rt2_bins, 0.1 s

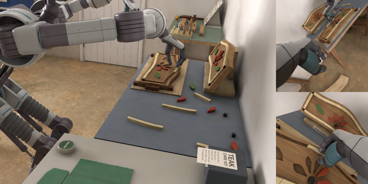R 766 258 67, 1 -1 -100, 100 -4 1, 19, tips 21 39 153, 34 78 155, 10 77 155. L 453 682 176, 0 0 -100, -86 51 0, 19, tips 21 -38 154, 34 -77 155, 9 -77 155. Camera 721 -1272 609, -9 89 -44, 99 12 6

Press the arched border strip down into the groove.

0 128 128 128 128 128 128 215 128 128 128 128 128 128 128 128 128 128 128 128 128 128 128 214 128 128 128 128 128 128 128 128 128
